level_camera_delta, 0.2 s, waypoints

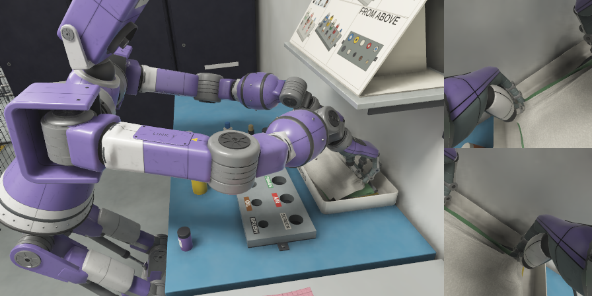R 332 542 701, 12 99 1, 99 -12 11, 0, tips 9 50 120, 21 46 124, 4 63 124, -13 51 122. L 310 542 875, 13 99 1, -99 13 -11, 0, tips 18 -47 121, 23 -59 126, 4 -53 123, -12 -52 122. Base. Camera 597, -4 52 85, 100 8 0

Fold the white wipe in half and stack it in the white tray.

R518509503501500497500t509518491i498485492m500496499r500501500 L516509504500500498500t500483491i497518493m500504498r500499500 B500500500
